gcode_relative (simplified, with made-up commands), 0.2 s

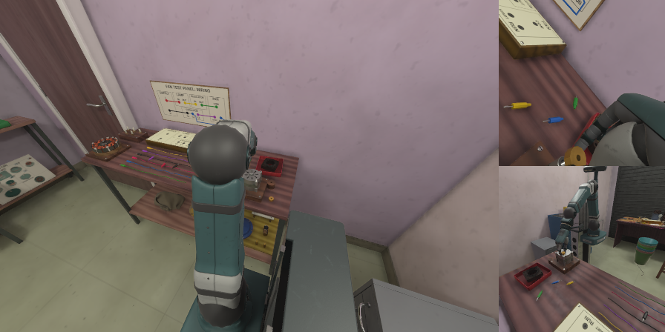R 178 -530 126, 0 0 -100, 19 -98 0, 9, tips 15 31 125, 15 66 125, 7 45 63. Base. Head -72 39. Camera -34 91 650, 24 -74 -63, -95 -31 0

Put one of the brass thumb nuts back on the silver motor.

G91 G1 X0.0 Y0.0 Z-4.5 A0.0 B0.0 C0.0 S0.0
